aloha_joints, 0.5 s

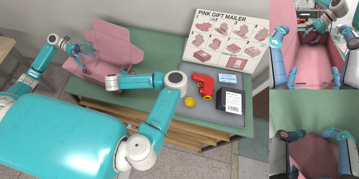R joints 82 33 -86 119 -141 98 156, 459 -92 860, 67 -14 -73, -42 74 -52, 46, tips 0 -30 123, 29 0 123, 0 29 123, -30 0 123. L joints 36 33 -12 84 -59 85 -114, 465 148 951, -17 -98 -10, -70 5 72, 120, tips 0 67 123, 67 0 123, 0 -67 123, -67 0 123. Torso joints 383. Base. Camera -16 -289 1723, 42 15 -90, 29 -96 -2
[0.626, 0.573, -0.205, 1.458, -1.026, 1.480, -1.990, 0.95, 0.000, 0.067, 0.123, 0.067, 0.000, 0.123, 0.000, -0.067, 0.123, -0.067, 0.000, 0.123, 1.430, 0.576, -1.506, 2.070, -2.460, 1.706, 2.718, 0.36, 0.000, -0.030, 0.123, 0.029, 0.000, 0.123, 0.000, 0.029, 0.123, -0.030, 0.000, 0.123, 0.383, 0.000, 0.000, 0.000]

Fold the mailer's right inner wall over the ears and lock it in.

[0.703, 0.712, -0.223, 1.490, -1.079, 1.543, -1.908, 1.00, 0.000, 0.071, 0.123, 0.071, 0.000, 0.123, 0.000, -0.072, 0.123, -0.072, 0.000, 0.123, 1.422, 0.558, -1.542, 2.064, -2.519, 1.720, 2.739, 0.36, 0.000, -0.030, 0.123, 0.030, 0.000, 0.123, 0.000, 0.028, 0.123, -0.030, 0.000, 0.123, 0.382, 0.000, 0.000, 0.000]
